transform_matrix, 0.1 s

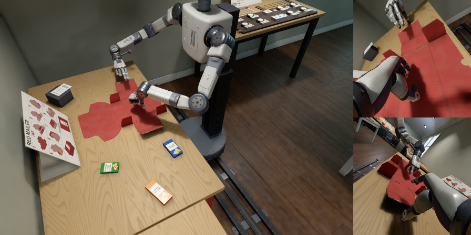R 495 -254 73, 4 47 -88, 9 88 47, 96, tips 15 -12 123, 24 102 126, 6 106 125, -10 40 66, -22 39 60. L 502 12 30, 0 0 -100, -27 96 0, 28, tips 16 -17 106, 16 -76 107, 6 -44 74, -10 -40 66, -22 -39 60. Base. Camera 803 1123 1041, -32 -63 -71, -88 47 -1
right matrix: -0.995 0.086 0.040 0.495 0.095 0.879 0.467 -0.254 0.005 0.469 -0.883 0.073; gripper: 0.096; thumb: 0.015 -0.012 0.123; index: 0.024 0.102 0.126; middle: 0.006 0.106 0.125; ring: -0.010 0.040 0.066; little: -0.022 0.039 0.060
left matrix: -0.962 -0.273 0.002 0.502 -0.273 0.962 0.000 0.012 -0.002 0.000 -1.000 0.030; gripper: 0.028; thumb: 0.016 -0.017 0.106; index: 0.016 -0.076 0.107; middle: 0.006 -0.044 0.074; ring: -0.010 -0.040 0.066; little: -0.022 -0.039 0.060
base: 0.000 0.000 0.000

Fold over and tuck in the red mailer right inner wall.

right matrix: -0.995 0.086 0.040 0.495 0.095 0.879 0.467 -0.253 0.005 0.469 -0.883 0.071; index: 0.024 0.106 0.124; little: -0.021 0.039 0.060
left gripper: 0.030; thumb: 0.015 -0.014 0.110; index: 0.015 -0.081 0.113; little: -0.021 -0.039 0.060
